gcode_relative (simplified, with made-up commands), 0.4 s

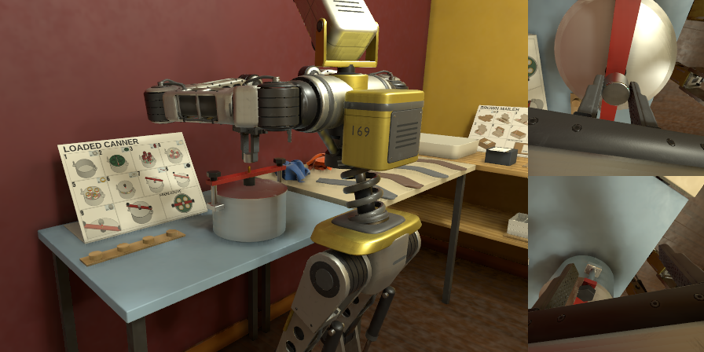R 338 -220 257, 0 0 -100, -77 -63 0, 110. L 348 33 230, 0 0 -100, -100 6 0, 33. Base. Camera -543 821 469, 70 -67 -24, -69 -73 0

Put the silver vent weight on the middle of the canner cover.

T2 G91 G1 X0.5 Y1.1 Z-21.2 A0.0 B0.0 C0.0 S0.0
